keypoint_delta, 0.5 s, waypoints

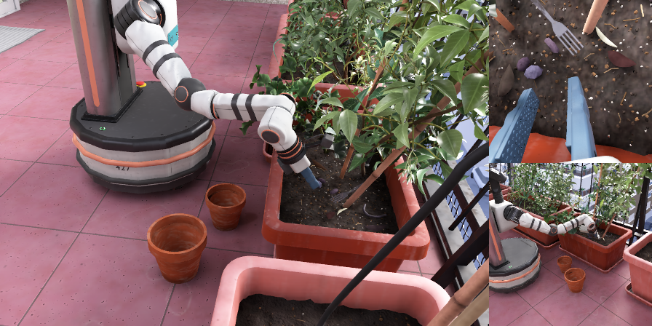R 197 628 878, 54 83 13, 23 1 -97, 41. Camera 905, 2 55 84, 100 -3 0

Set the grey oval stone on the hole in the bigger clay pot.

R503502503500502496498501495
